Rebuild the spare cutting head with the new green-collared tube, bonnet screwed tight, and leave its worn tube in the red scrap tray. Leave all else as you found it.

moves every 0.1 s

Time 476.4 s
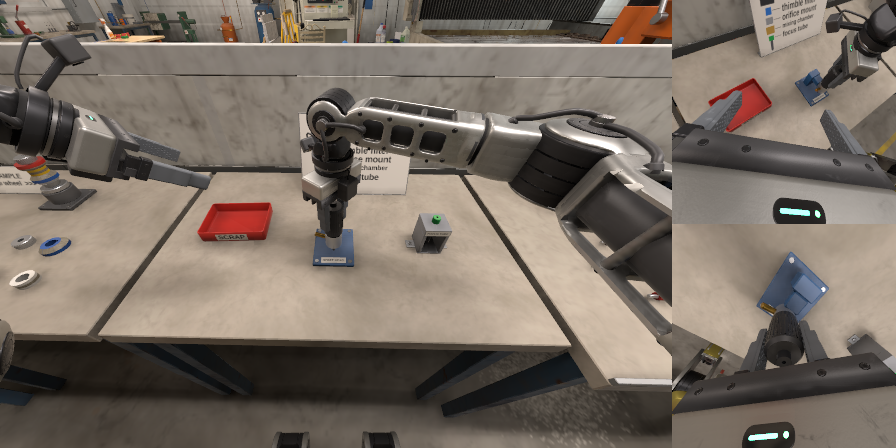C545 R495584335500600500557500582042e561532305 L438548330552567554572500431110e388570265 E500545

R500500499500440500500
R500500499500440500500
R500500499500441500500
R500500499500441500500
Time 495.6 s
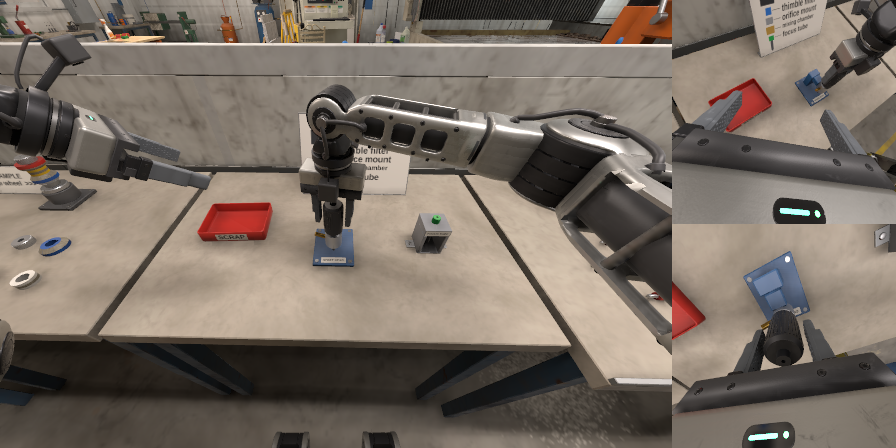C545 R495583335500600500595500469053e561532305 L438548330552567554572500431110e388570265 E500545

R500500500500561500500
R500500500500561500500
R500500500500558500500
R500500500499537500500
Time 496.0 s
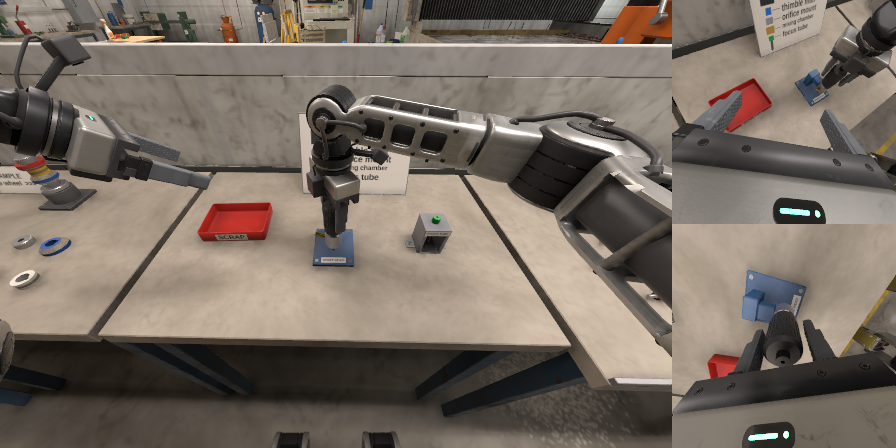C545 R495583335500600500536500407053e561533305 L438548330552567554572500431110e388570265 E500545

R500500500499510500460
R500500500500477500460
R500500500500452500460
R500500499500440500490
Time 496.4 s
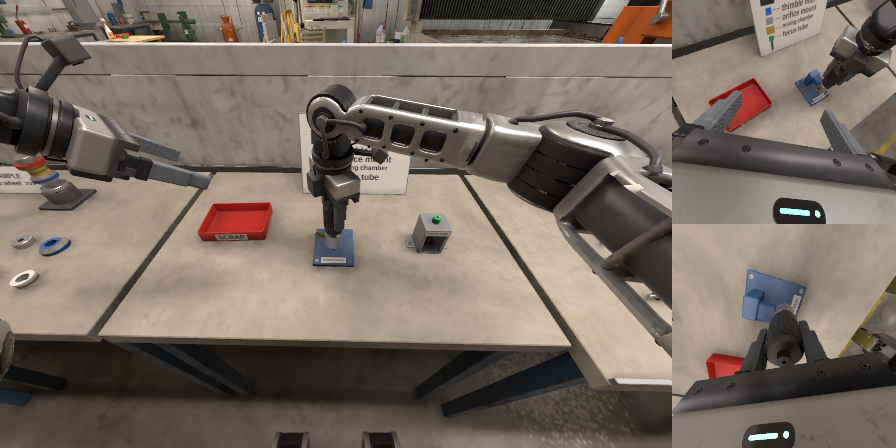C545 R495583335500600500556500417041e561533305 L438548330552567554572500431110e388570265 E500545

R500500499500438500490
R500500499500438500490
R500500499500438500500
R500500499500438500500
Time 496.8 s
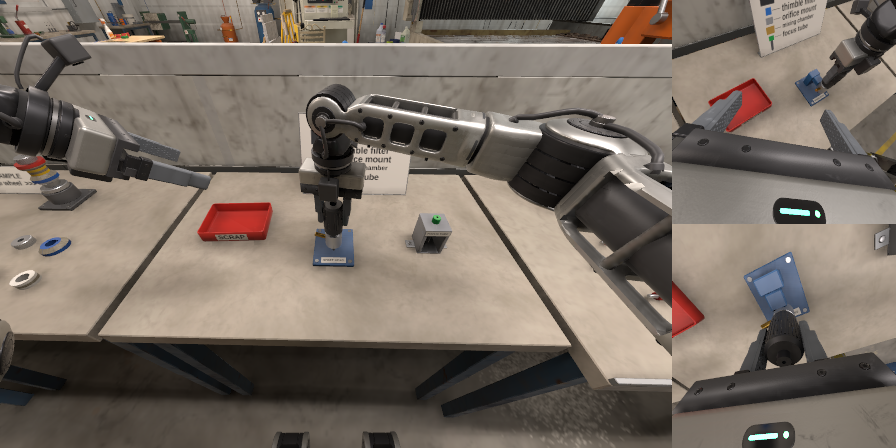C545 R495583335500600500600500493041e561532305 L438548330552567554572500431110e388570265 E500545

R500500499500439500500
R500500499500439500500
R500500499500438500500
R500500499500438500500
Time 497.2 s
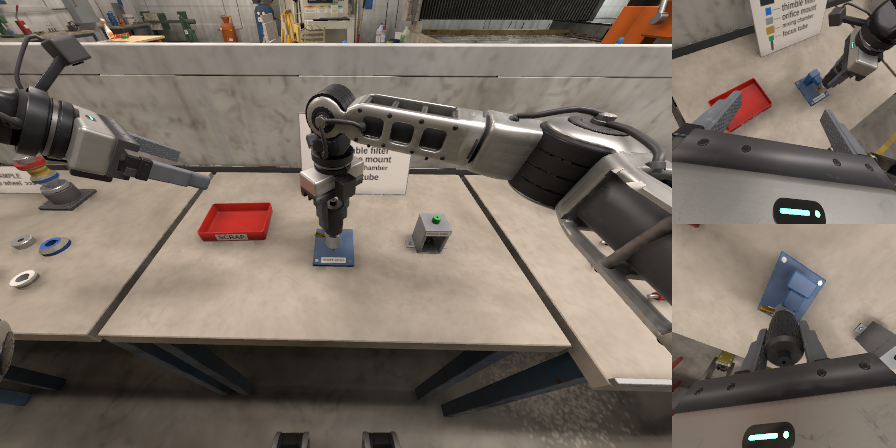C545 R495583335500600500568500573041e561532305 L438548330552567554572500431110e388570265 E500545

R500500499500438500500
R500500499500438500500
R500500499500438500500
R500500499500438500500
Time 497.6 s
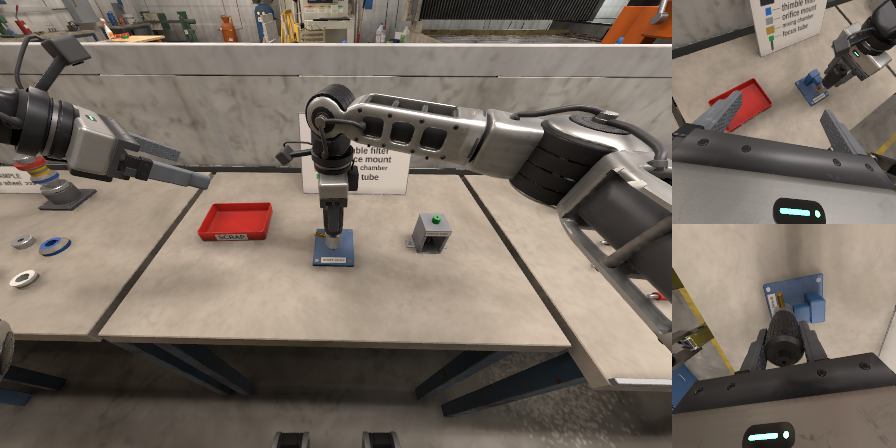C545 R495583335500600500496500600041e561531305 L438548330552567554572500431110e388570265 E500545

R500500499500439500500
R500499499500439500500
R500498499500438500500
R500497499500438500500
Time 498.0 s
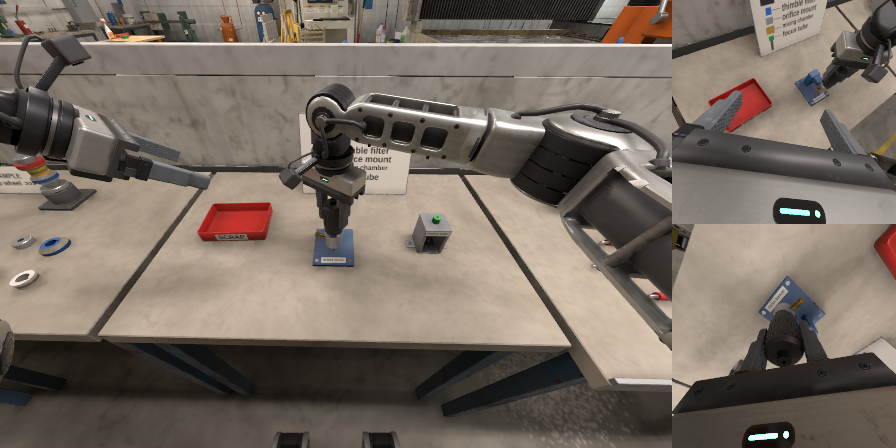C545 R495583335500600500413500550041e561531305 L438548330552567553572500431110e388570265 E500545

R500496499500438500500
R500496499500438500500
R500496499500438500500
R500496499500439500500
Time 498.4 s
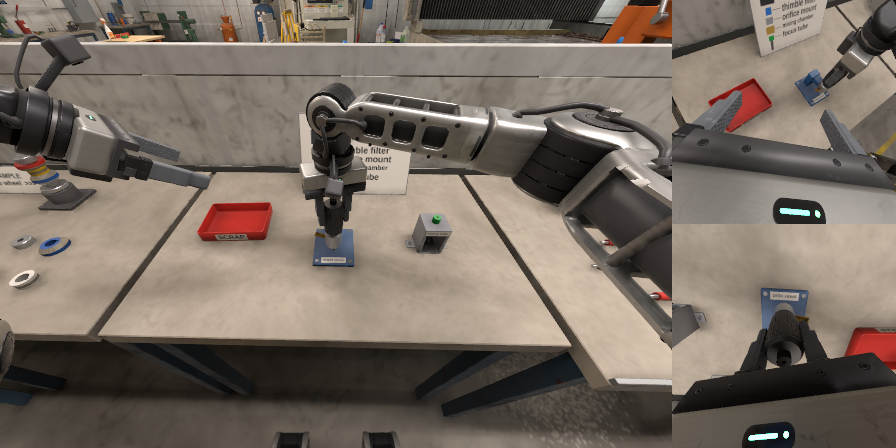C545 R495583334500600500404500473041e561531305 L438548330552567553572500431110e388570265 E500545

R500498500500443500500
R500499501500463500500
hold
hold
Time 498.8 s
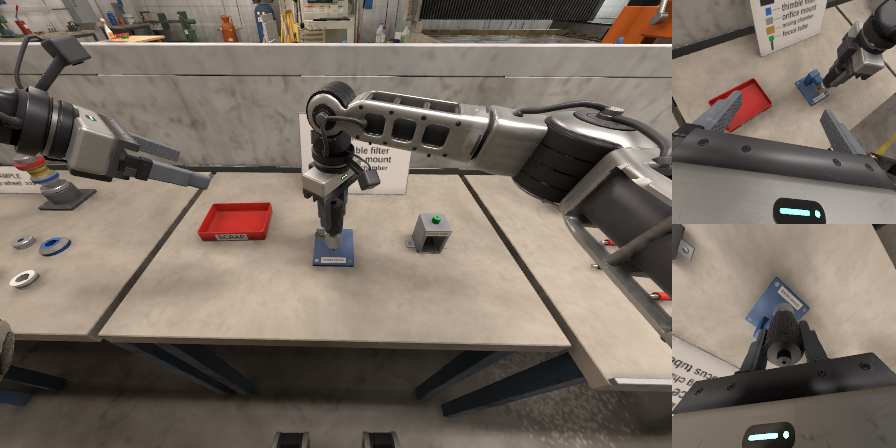C545 R495582335500600500441500420041e561530305 L438548330552567554572500431110e388570265 E500545

R500499500500500500500
hold
R500497500
R500487500
R500476500
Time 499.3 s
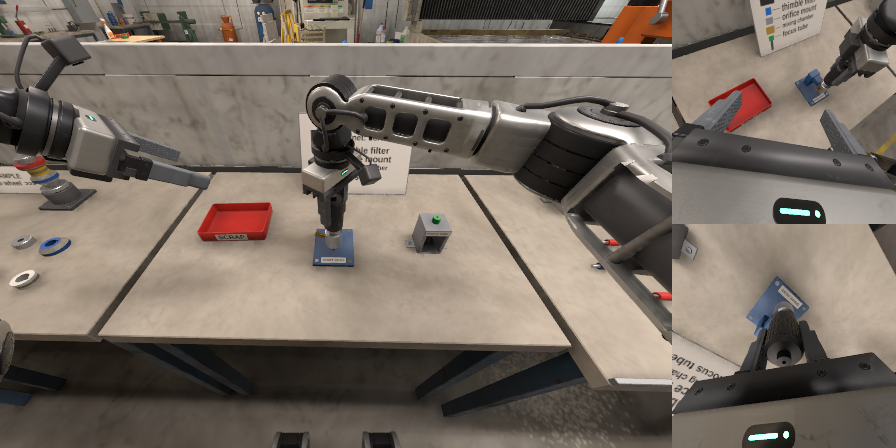C545 R495579335500600500441500420041e561529305 L438548330552567554572500431110e388570265 E500545

R500466499
R500461500
R503461499
R510465498500502500500
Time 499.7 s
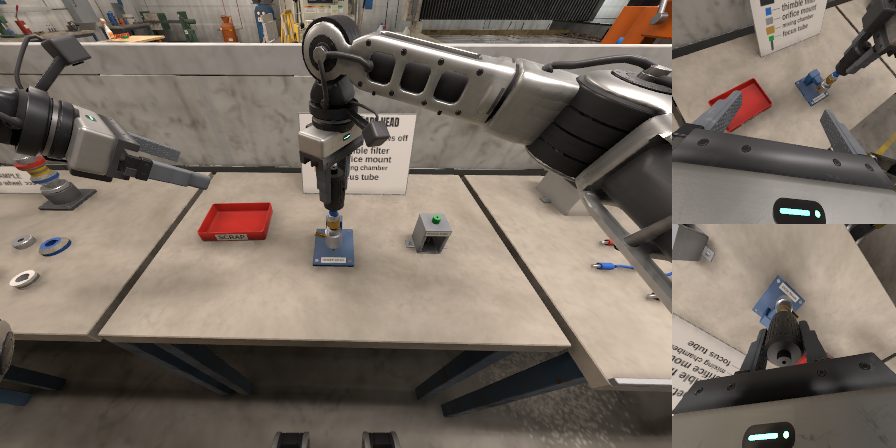C545 R496563334500600500440500420041e561522305 L438548330552567554572500431110e388570265 E500545

R525478496500508500500
R540492493500514500500 L502501500500500500495
R550502492500518500500 L509504500
R554505491500519500500 L518509500500500500489
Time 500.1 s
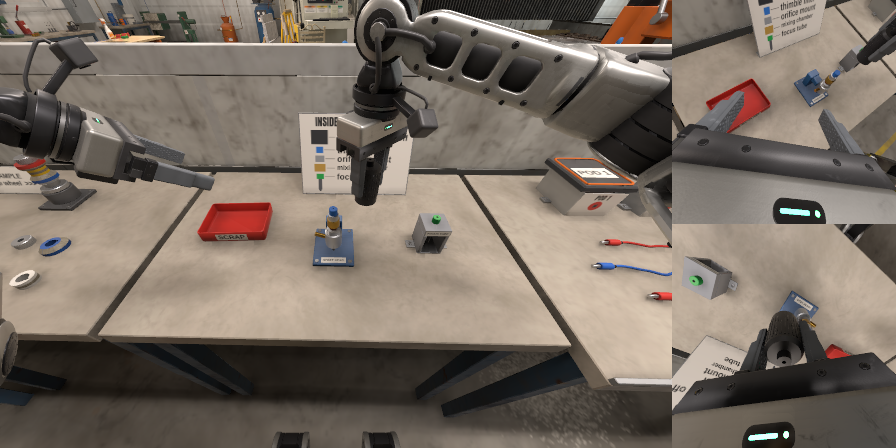C545 R511560332500600501427500431041e575520301 L439549330552567553572500431105e389571265 E500545

R555506490499518500500 L529515500499500501500
R555506490499518499500 L539519500499500501488
R555506491500519499500 L545522500499501501500e521513512
R554506490500519500500 L547523500499501501489e524515513
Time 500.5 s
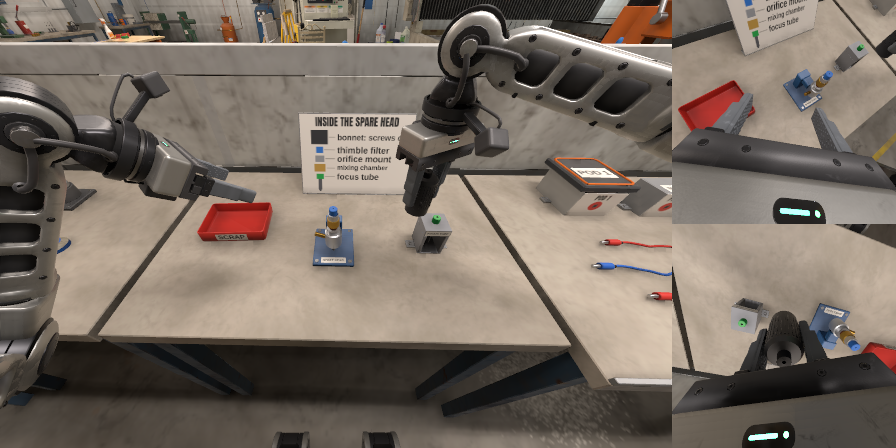C545 R534563328500600500411500454041e595523292 L454556330551568552572500430083e395575268 E500545

R555506490500518500500 L547523500e525514512
R555506490499518500500 L547523500500500501488e526513511
R554506491499518500500 L548524500499501501500e528512510
R554506491500518500500 L547523500499501501492e529511510
